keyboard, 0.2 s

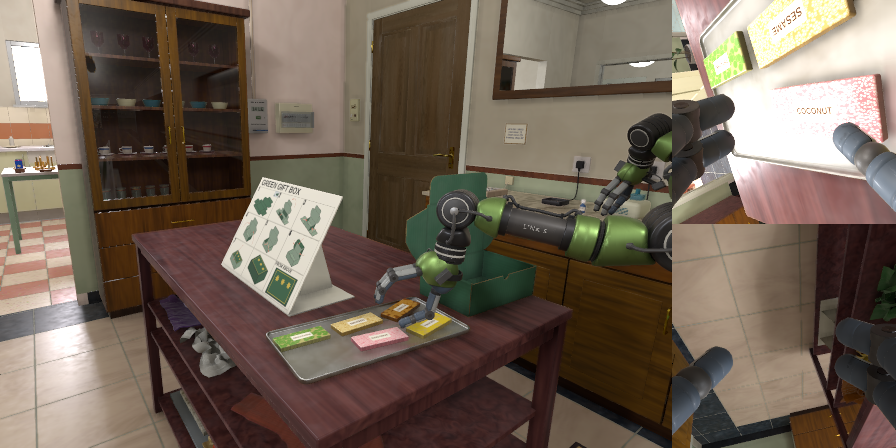R 779 231 1161, -34 92 20, -79 -16 -59, 60, tips 0 -39 145, 12 38 147, -12 38 146. L 118 359 768, -74 67 -3, 67 74 0, 58, tips 0 38 145, 12 -37 147, -12 -37 147. Base. Camera 431, 0 24 97, 100 -1 0

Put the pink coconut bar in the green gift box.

R> x1 L> f2 i4 q7
